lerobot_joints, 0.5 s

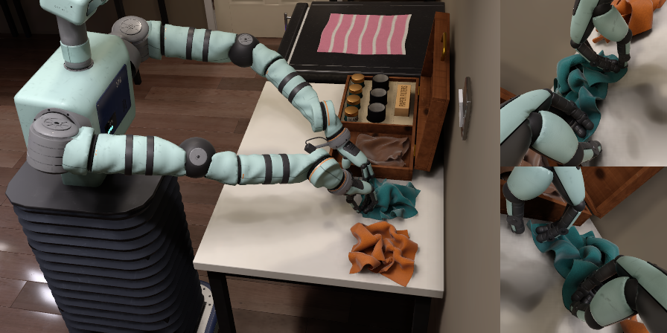R joints 81 0 -29 11 53 -45 8, 700 -3 11, 4 2 -100, 91 41 5, 0, tips 13 35 102, 17 45 104, 4 49 104. L joints 83 32 -91 54 83 -36 43, 682 102 12, 4 -1 -100, -94 35 -4, 15, tips 13 -27 104, 18 -54 105, 4 -54 105. Torso joints 242. Base. Camera 773 -1150 1087, -23 75 -62, 97 21 -10
{"right_j1.pos": 80.9, "right_j2.pos": 0.1, "right_j3.pos": -28.8, "right_j4.pos": 11.2, "right_j5.pos": 52.7, "right_j6.pos": -44.5, "right_j7.pos": 8.4, "right_grip.pos": 0, "right_thumb_x.pos": 12.7, "right_thumb_y.pos": 34.9, "right_thumb_z.pos": 102.3, "right_index_x.pos": 17.2, "right_index_y.pos": 45.2, "right_index_z.pos": 103.9, "right_middle_x.pos": 3.9, "right_middle_y.pos": 49.1, "right_middle_z.pos": 104.0, "left_j1.pos": 83.4, "left_j2.pos": 31.7, "left_j3.pos": -91.4, "left_j4.pos": 53.8, "left_j5.pos": 82.6, "left_j6.pos": -36.4, "left_j7.pos": 42.7, "left_grip.pos": 19, "left_thumb_x.pos": 13.0, "left_thumb_y.pos": -26.7, "left_thumb_z.pos": 103.6, "left_index_x.pos": 17.9, "left_index_y.pos": -54.3, "left_index_z.pos": 105.0, "left_middle_x.pos": 3.5, "left_middle_y.pos": -54.5, "left_middle_z.pos": 104.9, "t1.pos": 241.8, "forward.pos": 0.0, "left.pos": 0.0, "turn_left.pos": 0.0}

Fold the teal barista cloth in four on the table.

{"right_j1.pos": 81.0, "right_j2.pos": 0.1, "right_j3.pos": -28.9, "right_j4.pos": 11.0, "right_j5.pos": 52.8, "right_j6.pos": -44.5, "right_j7.pos": 8.3, "right_grip.pos": 2, "right_thumb_x.pos": 13.0, "right_thumb_y.pos": 32.6, "right_thumb_z.pos": 103.2, "right_index_x.pos": 17.2, "right_index_y.pos": 45.7, "right_index_z.pos": 104.2, "right_middle_x.pos": 3.9, "right_middle_y.pos": 48.9, "right_middle_z.pos": 104.7, "left_j1.pos": 83.3, "left_j2.pos": 31.5, "left_j3.pos": -91.3, "left_j4.pos": 53.4, "left_j5.pos": 82.9, "left_j6.pos": -36.5, "left_j7.pos": 42.5, "left_grip.pos": 37, "left_thumb_x.pos": 12.1, "left_thumb_y.pos": -16.7, "left_thumb_z.pos": 105.1, "left_index_x.pos": 17.8, "left_index_y.pos": -59.8, "left_index_z.pos": 105.7, "left_middle_x.pos": 3.5, "left_middle_y.pos": -57.5, "left_middle_z.pos": 105.9, "t1.pos": 241.3, "forward.pos": 0.0, "left.pos": 0.0, "turn_left.pos": 0.0}
